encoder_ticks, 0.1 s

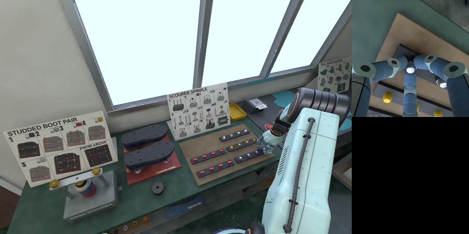R joints 53 56 78 7 42 -148, 343 -486 32, 0 0 -100, 1 100 0, 12, tips 0 -13 146, 12 7 146, -12 7 146. Torso joints 309. Base. Camera 47 181 767, 69 -26 -68, -35 -94 0
2657,2690,2938,2125,2530,364,12,0,-13,146,12,7,146,-12,7,146,309,0,0,2048

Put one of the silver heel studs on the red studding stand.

2657,2676,2944,2124,2539,362,0,0,-5,142,2,0,141,-2,1,140,309,0,0,2048
